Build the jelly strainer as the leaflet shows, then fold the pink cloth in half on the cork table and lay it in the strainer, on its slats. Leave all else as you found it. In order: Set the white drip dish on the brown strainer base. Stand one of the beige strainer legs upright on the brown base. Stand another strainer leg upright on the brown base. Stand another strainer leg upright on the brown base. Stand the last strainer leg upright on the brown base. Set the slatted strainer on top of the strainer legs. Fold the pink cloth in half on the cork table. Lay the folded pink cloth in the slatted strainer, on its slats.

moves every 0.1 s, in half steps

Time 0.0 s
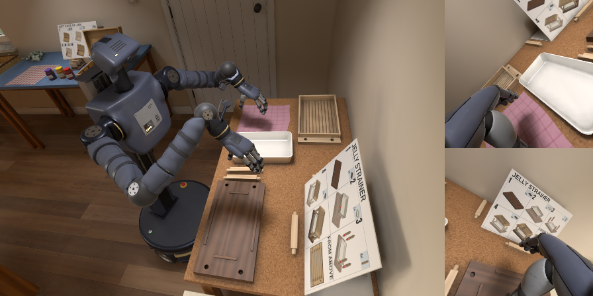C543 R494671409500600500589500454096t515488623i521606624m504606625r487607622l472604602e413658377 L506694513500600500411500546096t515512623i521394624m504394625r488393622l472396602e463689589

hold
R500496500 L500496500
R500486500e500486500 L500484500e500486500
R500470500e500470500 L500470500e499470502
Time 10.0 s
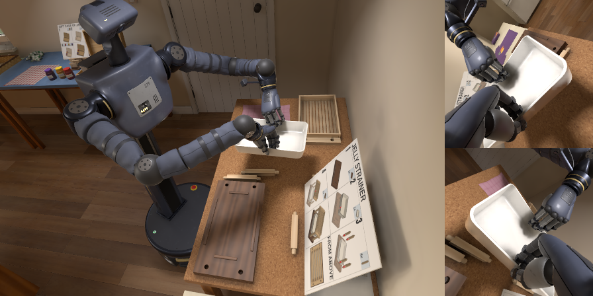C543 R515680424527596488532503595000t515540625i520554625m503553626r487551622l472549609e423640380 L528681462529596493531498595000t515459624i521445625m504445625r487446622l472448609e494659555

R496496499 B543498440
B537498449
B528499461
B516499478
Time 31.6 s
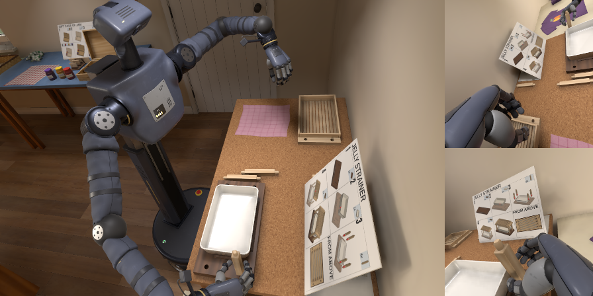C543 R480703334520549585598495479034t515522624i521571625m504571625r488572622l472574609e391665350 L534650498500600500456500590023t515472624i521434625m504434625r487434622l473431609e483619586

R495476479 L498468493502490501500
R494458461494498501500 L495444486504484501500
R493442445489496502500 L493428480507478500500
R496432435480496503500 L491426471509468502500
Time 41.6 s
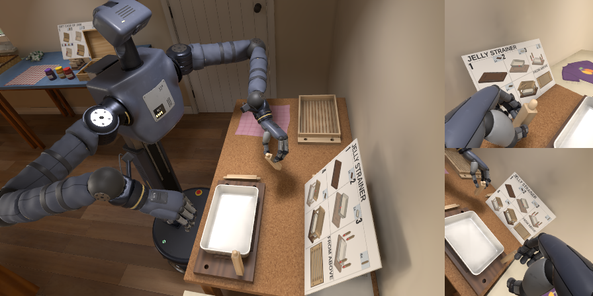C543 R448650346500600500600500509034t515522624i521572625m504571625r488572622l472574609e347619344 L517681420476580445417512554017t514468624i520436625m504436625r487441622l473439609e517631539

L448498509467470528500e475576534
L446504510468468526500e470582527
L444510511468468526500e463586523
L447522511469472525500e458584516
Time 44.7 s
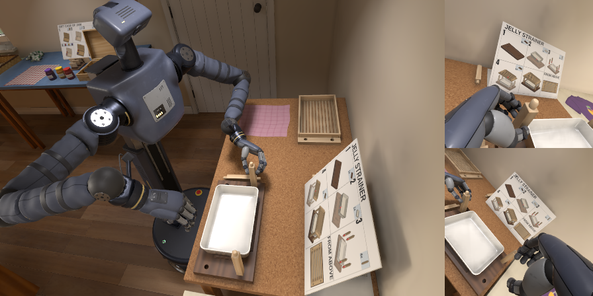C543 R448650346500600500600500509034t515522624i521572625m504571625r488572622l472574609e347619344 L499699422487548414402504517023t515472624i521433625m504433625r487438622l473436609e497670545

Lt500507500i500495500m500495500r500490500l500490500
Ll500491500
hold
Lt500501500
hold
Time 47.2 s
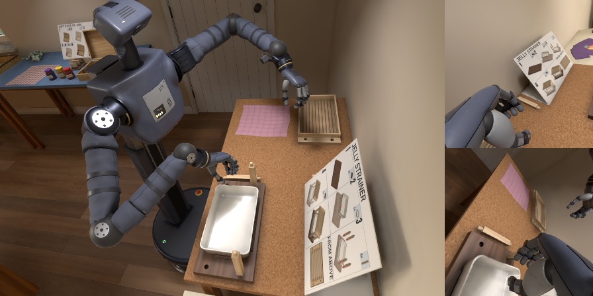C543 R475691414531593479547504588029t515525624i521569625m504569625r488570622l472572609e393660347 L545662476485594470433512573034t515478624i521429625m504429625r487428622l472426609e496614575

R531552590488464493500 L472448589533532475500
R532552585489464492500 L460452585532530477500
R529554581489466492500 L454458576530528480500
R526554566490472493500 L461468560523522485500
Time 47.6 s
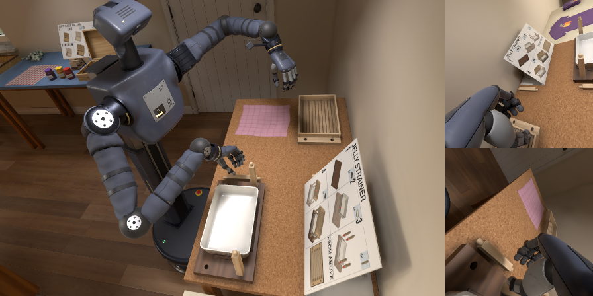C543 R482703433542589480524511597029t515525624i521569625m504569625r488570622l472572609e408669357 L537652494497600494452504587034t515478624i521429625m504429625r487428622l472426609e486617584

R517550547494480495500 L473480540517514490500
R510542527497488498500 L486490519511508496500
R503528510 L494496505
R500514500
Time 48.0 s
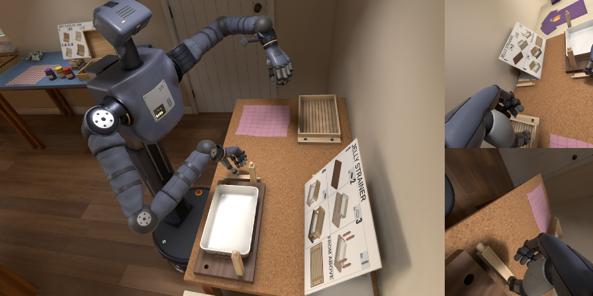C543 R484711438544588481516513598029t515525624i521569625m504569625r488570622l472572609e411673362 L534651498500600500456500590034t515478624i521429625m504429625r487428622l472426609e483619586

R500506497500500500500
R500502500 L500500500
hold
hold
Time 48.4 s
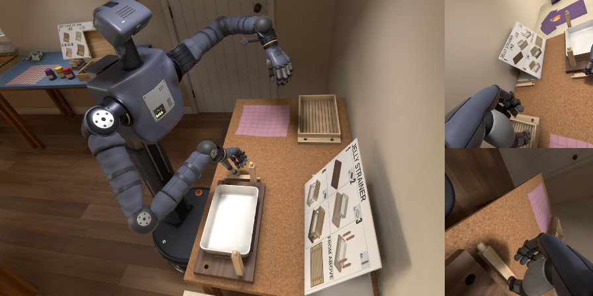C543 R484711438544588481516513598029t515525624i521569625m504569625r488570622l472572609e411673362 L534651498500600500456500590034t515478624i521429625m504429625r487428622l472426609e483618586

R500508500
R498522499
R497536500
R500546500
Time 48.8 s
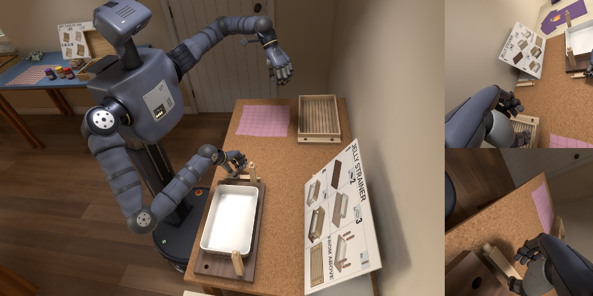C543 R483717438544588481516513598029t515525624i521569625m504569625r488570622l472572609e410675363 L534651498500600500456500590034t515478624i521429625m504429625r487428622l472426609e483618586

R500542500
R498532499
R500518500
Rt500499501
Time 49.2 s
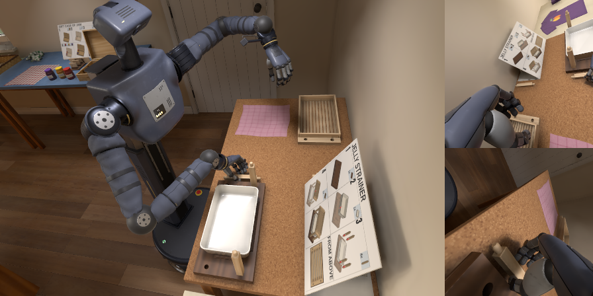C543 R484723438544588481516513598028t515526624i521569625m504569625r488570622l472572609e408677364 L534650498500600500456500590034t515478624i521429625m504429625r487428622l472426609e483618586

hold
Rt501498501
Rt501500500m500499500r500499500l500499500
Rt501505500i500496500m500495500r500495500l500495500
hold
Rt500505500i500495500m500495500r500495500l500495500
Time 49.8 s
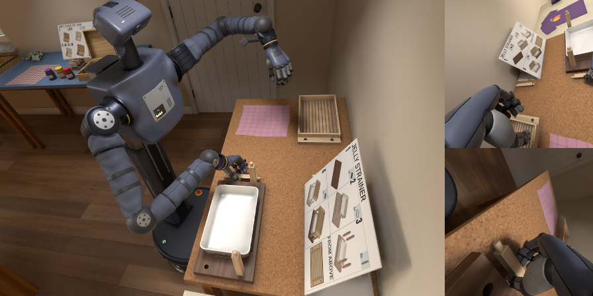C543 R484723438544588481516513598021t515529625i520566625m504565625r488565622l472567609e408677364 L534651498500600500456500590034t515478624i521429625m504429625r487428622l472426609e483618586

Rt500504500i501495500m500495500r500495500l500494500
Rt500499500i501495500m500499500r500495500l500494500
Rt500502499i500498499m500499499r500495500
Rt501511497i500496499m500498499
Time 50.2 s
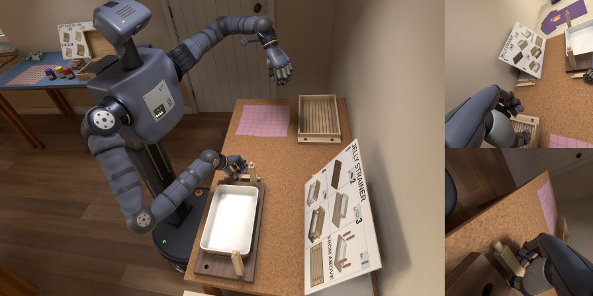C543 R484723438544588481516513598020t515529625i521565625m504563625r488559622l472561609e408677364 L534651498500600500456500590034t515478624i521429625m504429625r487428622l472426609e483618586

Rt501519494i500493497m500496498
R498502499t502521493i500490497m500494498
Rt502519494i500489497r500497499
hold
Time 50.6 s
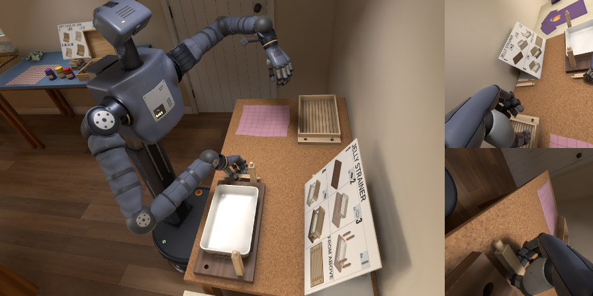C543 R484723438545588481516513598017t515532624i521565625m504564625r488559622l472561609e408677364 L534651498500600500456500590034t515478624i521429625m504429625r487428622l472426609e483618586

hold
hold
R498494499
R498482499
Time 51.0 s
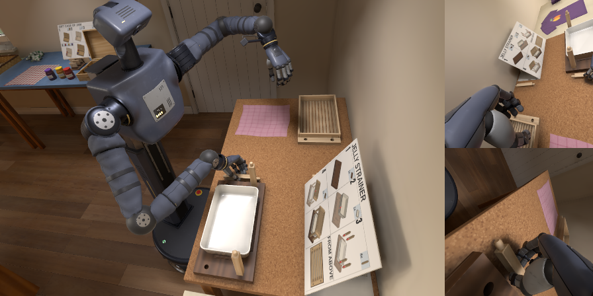C543 R483722437544588481516513598017t516532624i521565626m504564625r488558622l472561609e408677364 L534651498500600500456500590034t515478624i521429625m504429625r487428622l472426609e483618586

R500456500t500515495i499490497r500498499
R498432499502502501500t500512496i499492497m501495498
R492408497505504504500
R488392496508506503500i500492498
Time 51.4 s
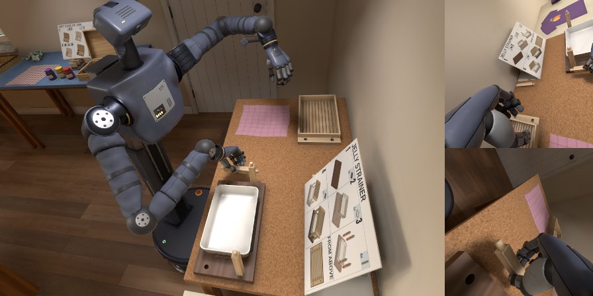C543 R482706437543589482518511598017t516532624i521565625m504563625r487558621l472561609e411672361 L534651498500600500456500590034t515478624i521429625m504429625r487428622l472426609e483618586

R485386494509508504500t500514496
R482386491510510507500t500516495i500491498m500495498
R476386489511512508500t500518494i500489497m500494498
R469388487516514509500
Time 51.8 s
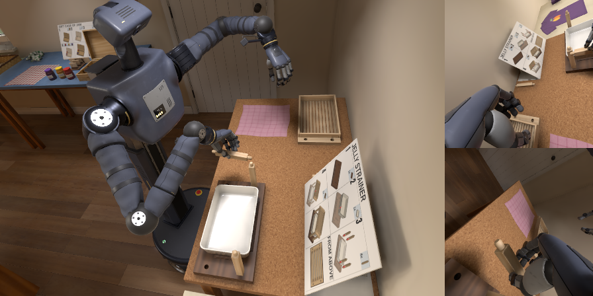C543 R477681435537592487526504597017t516532624i521564625m504563625r487558621l472561609e415664356 L534651498499600500456500590034t515478624i521429625m504429625r487428622l472426609e483618586

R463392483521518513500
R458398476524522515500
R453404470528524516500
R449410465531528518500
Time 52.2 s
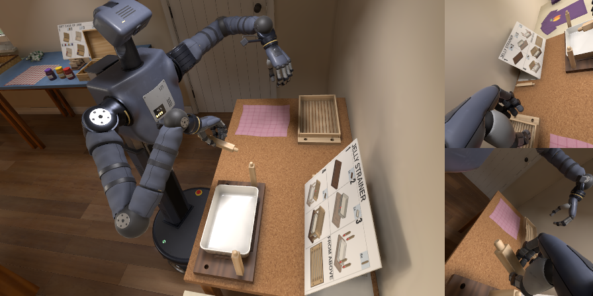C543 R467659430526597500542489590017t516532624i521564625m504563625r487558621l472561609e412655350 L534651498499600500456500590034t515478624i521429625m504429625r487428622l472426609e483618586

R449418458535530521500
R451428452535530521500
R454440444536532522500
R456450438537532520500
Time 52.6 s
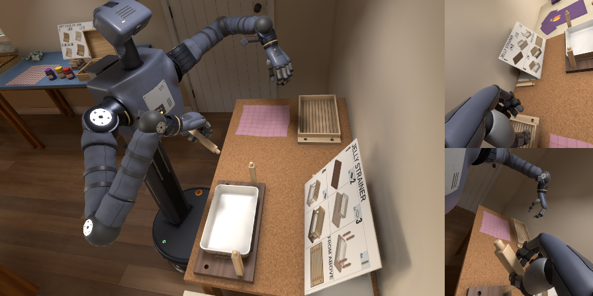C543 R456644420513597520564476573017t516532624i521564625m504563625r487558621l472561609e396649342 L534651498499600500456500590034t515478624i521429625m504429625r487428622l472426609e483618586

R462460430537532520500
R469470425536532522500
R474480417536532522500
R480490413536530522500e372448512
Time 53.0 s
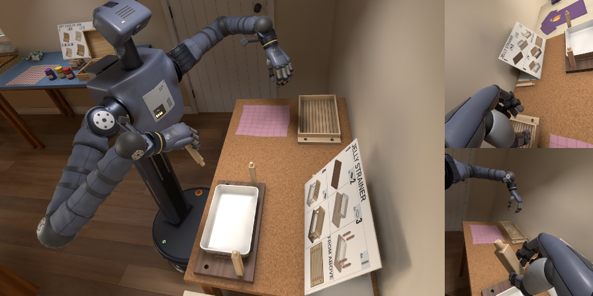C543 R449638404506589544583471548017t516532624i521564625m504563625r487558621l472561609e368643340 L534651498499600500456500590034t515478624i521429625m504429625r487428622l472426609e483618586

R486498418531526518500e394436516
R492504427524522515500e424444516
R495510429522522514500t500515495i499491497e453488517
R497520413528524516500t499512496i499492497m500495498r501498499e473538520
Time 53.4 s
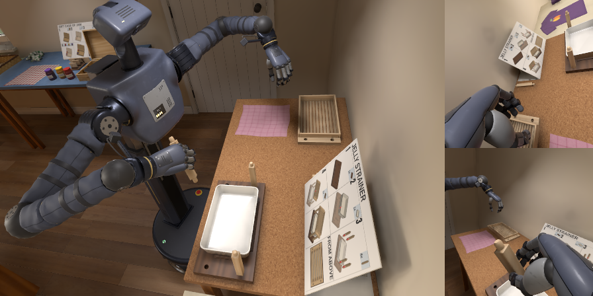C543 R448639388505580560593474527017t516532624i521564625m504563625r487558621l472561609e350634344 L534651499499600500456500590034t515478624i521429625m504429625r487428622l472426609e483618586

R497532396533528519500t499514496i499491497e485556521
R499544390533528519500t500517495m500494498
R502554392530526520500t501519494i500490497
R506564400527524517500
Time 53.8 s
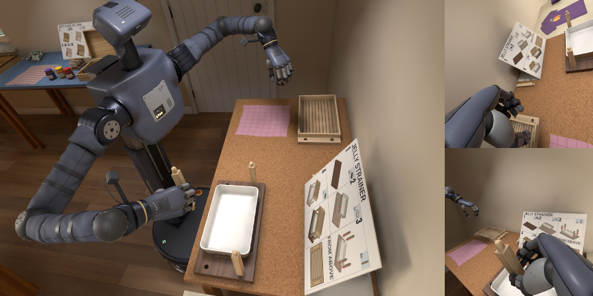C543 R449648364509564577599484501017t515532624i521564625m504563625r488558621l472561609e348644348 L534650498500600500456500590034t515478624i521429625m504429625r487428622l472426609e483619586

R508574409524522515500
R508584422521520513500
R505592432518516513500e516530505
R505602446514512511500e522536507
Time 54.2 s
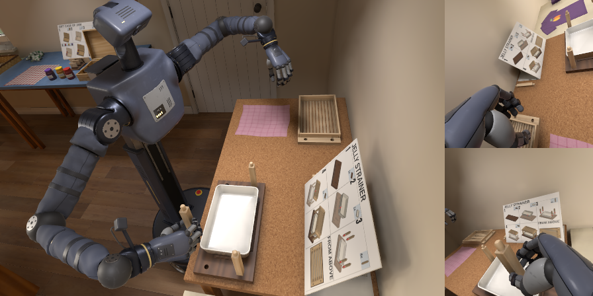C543 R450666348515552584599494486017t515532624i521564625m504563625r488558621l472561609e350650349 L534650498500600500456500590034t515478624i521429625m504429625r487428622l472426609e483619586

R505606456510510507500e524546511
R505604466508508506500e528548513
R505596474506508505500e528544513
R502580484e523534512
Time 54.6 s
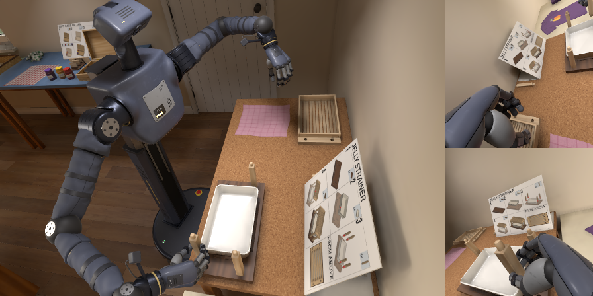C543 R452688341518547586598499480017t515532624i521564625m504563625r488558621l472561609e356660351 L534651498500600500456500590034t515478624i521429625m504429625r487428622l472426609e483618586

R500564490502502501500e518526509
R501542496e512518507
R500522500t500512496i499493498m500495498r500499499
R500508500
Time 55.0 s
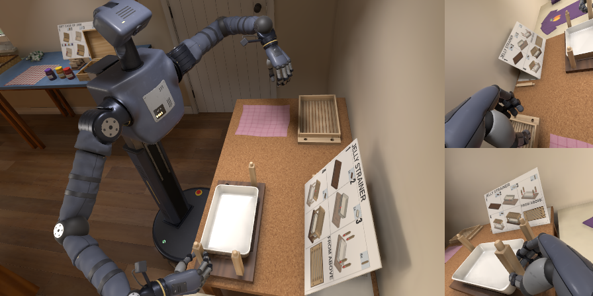C543 R452696340518547586598500479017t515531624i520564625m504563625r488558621l472561609e359665353 L534651498500600500456500590034t515478624i521429625m504429625r487428622l472426609e483619586

hold
Ri500493498m501495498
Rr500500501
hold
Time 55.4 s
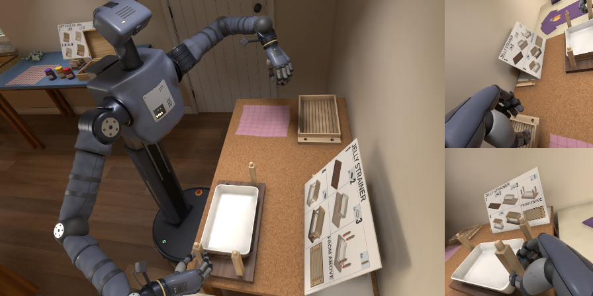C543 R452696340518547586598500479017t515531624i520564625m504563625r488558621l472561609e360665353 L534651498500600500456500590034t515478624i521429625m504429625r487428622l472426609e483619586

R499502502497500498500
R499506502495502494500r500498499
R499510502495502494500
R499512502496500495500
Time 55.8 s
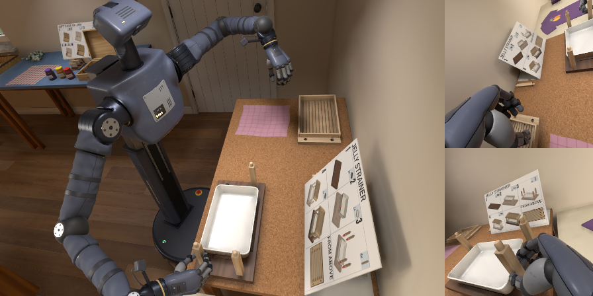C543 R452698340521549585598496479018t515531624i520564625m504563625r488558621l472561609e359666354 L534650498500600500456500590034t515478624i521429625m504429625r487428622l472426609e483619586

R499516502
R500516500
R500516500
R500516500
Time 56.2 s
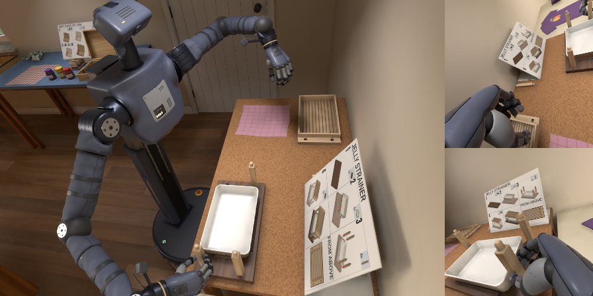C543 R452701340521549585598495479018t515531624i520564625m504563625r488558621l472561609e360668355 L534651498500600500456500590034t515478624i521429625m504429625r487428622l472426609e483619586

R500514500
R500510500
hold
Rt500515496i500492498r500499500
Rt500517495i500491497m500494497
Rt500519494i500490497
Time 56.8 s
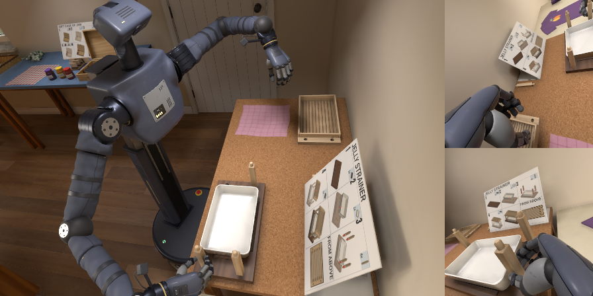C543 R452703340521549585598494479017t516532624i521564625m504563625r488558621l472561609e360668355 L534651498500600500456500590034t515478624i521429625m504429625r487428622l472426609e483619586

Rt500514496i500492498m500495498
Rt500505499i500497500m500498500
Rt500499500i500501500m500501500r500501500l500501500
Rt500498500i500502500m500502500r500503500l500503500
Rt499497500i500503500m500503500r500504500l500504500
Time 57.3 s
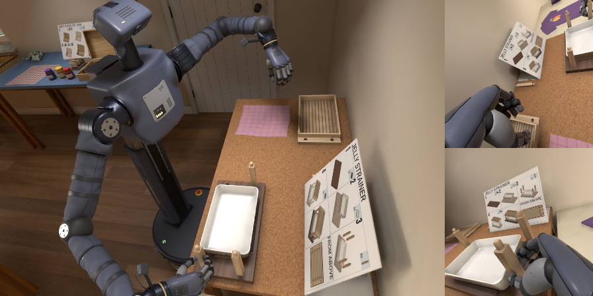C543 R452703340521549585598495479021t516530624i521566625m504564625r488559621l472562609e360668355 L534651498500600500456500590034t515478624i521429625m504429625r487428622l472426609e483619586

Rt500496500i500504500m500504500r500505500l500505500
Rt499493500i500505500m500506500r500510500l500510500
Ri500503500r500510500l500509500
hold
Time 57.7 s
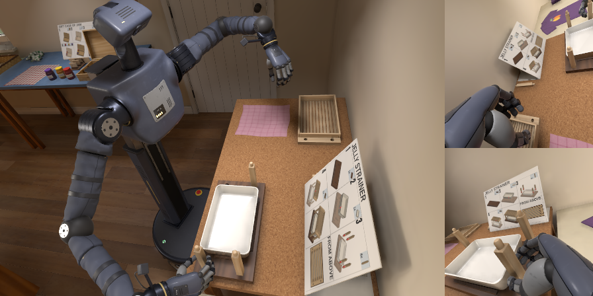C543 R452703340521549585598495479032t515523624i521571625m504570625r488569621l472572610e360669355 L534650498500600500456500590034t515478624i521429625m504429625r487428622l472426609e483619586

R500500500
hold
Rl501500500
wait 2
R499490492
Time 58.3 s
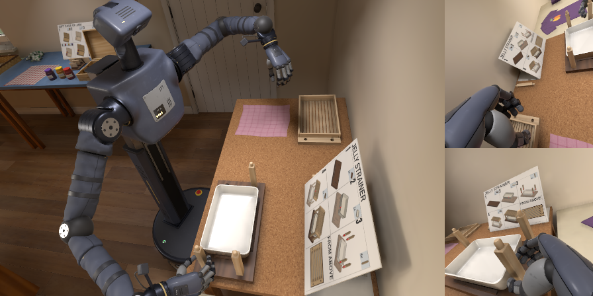C543 R452703340521549585598495479034t515522624i521571625m504571625r488572621l473574609e360669355 L534651498500600500456500590034t515478624i521429625m504429625r487428622l472426609e483619586

R494478481
R491456468
R490436463
R492418467
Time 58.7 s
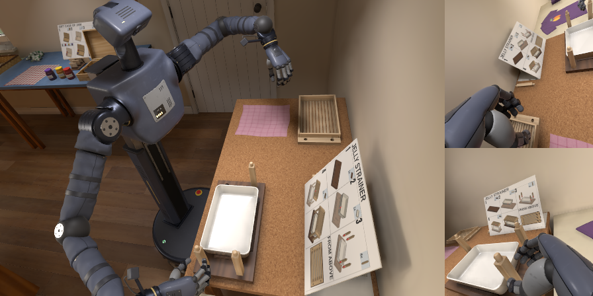C543 R450692333521549584598495479034t515522624i521571625m504571625r488572621l473574609e361664352 L534651498500600500456500590034t515478624i521429625m504429625r487428622l472426609e483619586

R494406478e488456476
R496396489e484452478
R498392496e484454481
R500392500e487456483
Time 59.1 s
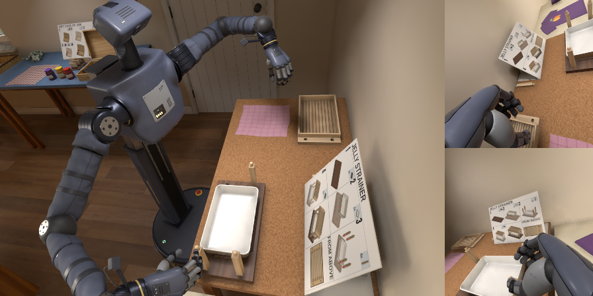C543 R449669331521549584598495479034t515522624i521571625m504571625r488572621l473574609e358655348 L534651498500600500456500590034t515478624i521429625m504429625r487428622l472426609e483619586

R502394501e492456484
R500400500e496460485
R500412500e499466487
R500436500
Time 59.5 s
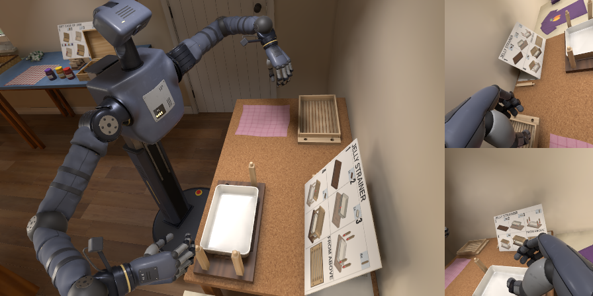C543 R449649331521550584598495479034t515522624i521571625m504571625r488572621l473574609e356646345 L534651498500600500456500590034t515478624i521429625m504429625r487428622l472426609e483618586

R500462500
R500484500
hold
R500500500
hold
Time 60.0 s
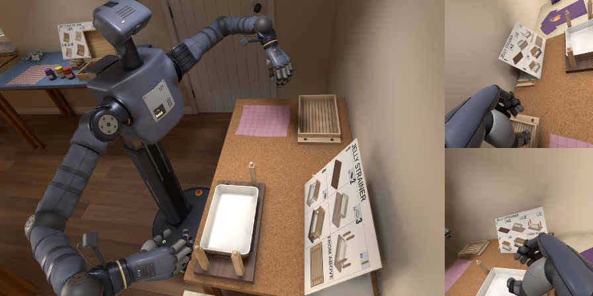C543 R449645331521549585598495479034t515522624i521571625m504571625r488572621l473574609e357644344 L534651498500600500456500590034t515478624i521429625m504429625r487428622l472426609e483618586

B501500501
B505500508
B514500522
B524501539
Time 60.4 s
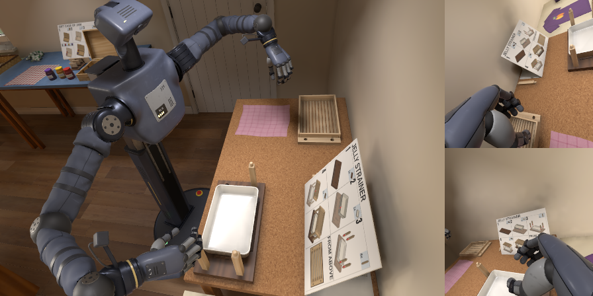C543 R458645332518549585598494483034t515522624i521571625m504571625r488572621l473574609e363644342 L535650502500600500452500588034t515478624i521429625m504429625r487428622l472426609e482618587

R511502498 L507504500 B532502553
R512502501 B538502562
L505502504 B543503566
R500500503 B545503569
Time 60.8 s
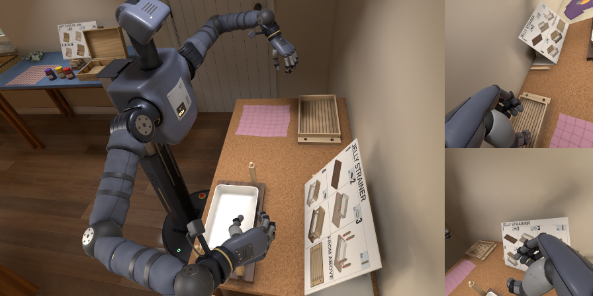C543 R502645340501549587600495502034t515522624i521571625m504571625r488572621l473574609e402644331 L544650522500600500436500577034t515478624i521429625m504429625r487428622l472426609e475619594

B543503568
B540502562
B534502554
B527501543
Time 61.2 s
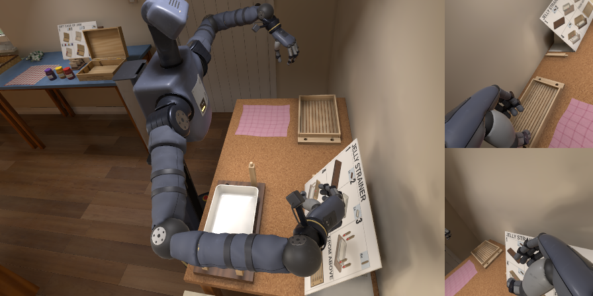C543 R540646355484549586598495521034t515522624i521571625m504571625r488572621l473574609e446644328 L549651542499600500423500564034t515478624i521429625m504429625r487428622l472426609e467619600

R493496500 B518501528
R492496497 L494498498 B508500511
R492498494 L496498495501500498500
L495496496
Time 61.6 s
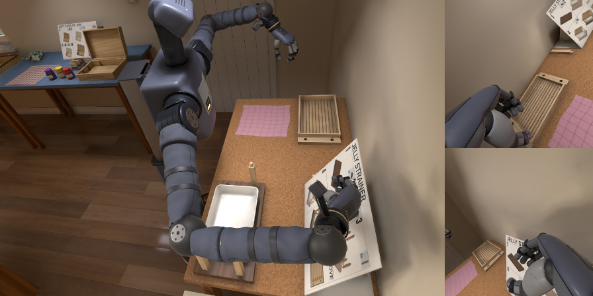C543 R546645358482549585597495524034t515522624i521571625m504571625r488572621l473574609e458644329 L549651545500600500421500562034t515478624i521429625m504429625r487428622l472426609e465618602

hold
hold
hold
L500500500
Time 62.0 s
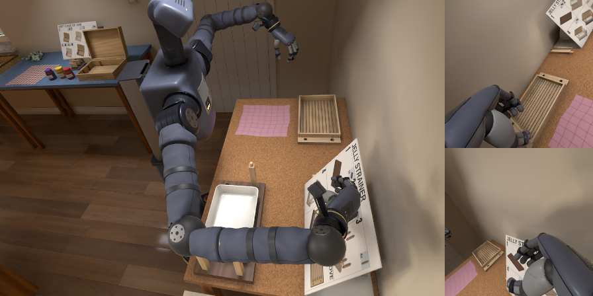C543 R546646358482549585597495524034t515522624i521571625m504571625r488572621l473574609e457644329 L550651545500600500421500562034t515478624i521429625m504429625r487428622l472426609e465618602

hold
hold
hold
R497506515495496496500t500502500i500498500m500498500r500498500l500498500
